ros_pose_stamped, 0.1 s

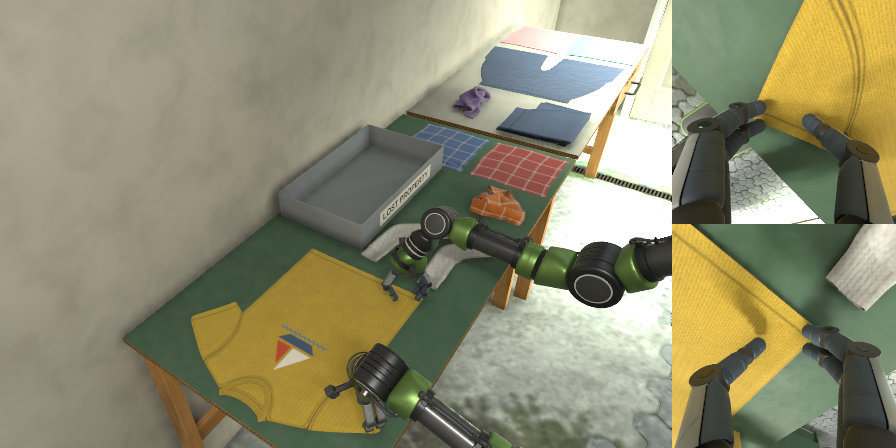R 738 -176 29, 0 0 -100, -72 -70 0, 40, tips 0 -29 145, 12 28 146, -12 28 146. L 645 158 30, 0 0 -100, 81 -58 0, 39, tips 0 29 145, 12 -27 146, -12 -27 146. Base. Camera 315 660 1004, 47 -62 -62, -82 -58 -4
right_pose: {position: {x: 0.7378, y: -0.1755, z: 0.0288}, orientation: {x: 0.921, y: -0.389, z: 0.001, w: 0.000}}
right_gripper: {position: 0.0396}
right_thumb: {thumb_x: 0.0000, thumb_y: -0.0290, thumb_z: 0.1455}
right_index: {index_x: 0.0115, index_y: 0.0277, index_z: 0.1465}
right_middle: {middle_x: -0.0115, middle_y: 0.0277, middle_z: 0.1465}
left_pose: {position: {x: 0.6446, y: 0.1575, z: 0.0299}, orientation: {x: 0.890, y: 0.456, z: 0.000, w: 0.000}}
left_gripper: {position: 0.0393}
left_thumb: {thumb_x: 0.0000, thumb_y: 0.0289, thumb_z: 0.1453}
left_index: {index_x: 0.0115, index_y: -0.0275, index_z: 0.1462}
left_middle: {middle_x: -0.0115, middle_y: -0.0275, middle_z: 0.1462}
base: {forward: 0.0000, left: 0.0000, turn_left: 0.000}

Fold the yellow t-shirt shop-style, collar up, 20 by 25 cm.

right_pose: {position: {x: 0.7381, y: -0.1760, z: 0.0208}, orientation: {x: 0.921, y: -0.389, z: 0.002, w: 0.000}}
right_gripper: {position: 0.0399}
right_thumb: {thumb_x: 0.0000, thumb_y: -0.0286, thumb_z: 0.1453}
right_index: {index_x: 0.0115, index_y: 0.0284, index_z: 0.1468}
right_middle: {middle_x: -0.0115, middle_y: 0.0284, middle_z: 0.1468}
left_pose: {position: {x: 0.6447, y: 0.1570, z: 0.0211}, orientation: {x: 0.890, y: 0.456, z: 0.000, w: 0.000}}
left_gripper: {position: 0.0396}
left_thumb: {thumb_x: 0.0000, thumb_y: 0.0288, thumb_z: 0.1450}
left_index: {index_x: 0.0115, index_y: -0.0275, index_z: 0.1465}
left_middle: {middle_x: -0.0115, middle_y: -0.0275, middle_z: 0.1465}
base: {forward: 0.0002, left: -0.0001, turn_left: 0.000}
